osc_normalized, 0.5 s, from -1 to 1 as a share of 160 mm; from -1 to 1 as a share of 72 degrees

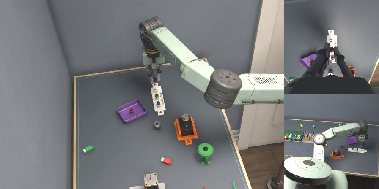R 715 -295 93, 0 -1 -100, -99 17 0, 12. Base. Camera 894 790 1190, -7 -67 -74, -98 19 -8

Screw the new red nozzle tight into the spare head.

[-0.174, 0.592, 0.258, -0.001, -0.001, 0.102, 1.00, 0.000, 0.000, 0.000]
